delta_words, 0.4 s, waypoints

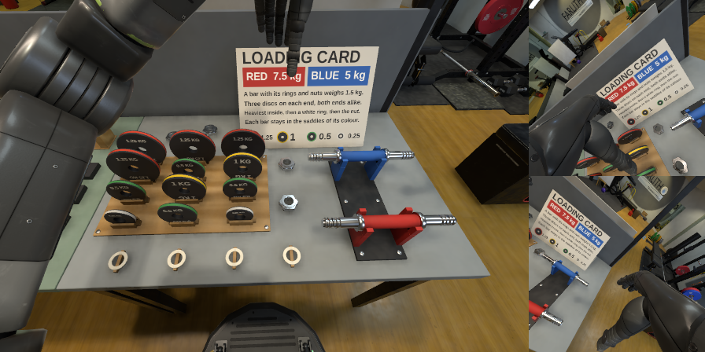R 464 107 246, 0 100 0, -3 0 100, 96, tips 15 -12 123, 21 106 124, 4 106 125, -13 107 122, -28 104 102. L 40 155 389, 0 100 0, 4 0 -100, 96, tips 15 12 123, 21 -106 124, 4 -106 125, -13 -107 122, -28 -104 102. Base. Head -2 47. Camera 1324, 0 79 62, 100 0 0

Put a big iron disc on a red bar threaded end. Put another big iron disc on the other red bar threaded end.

R right 0 L right 0 close 9i496500500m500543488r500533498l502518507 B500500500 E500500
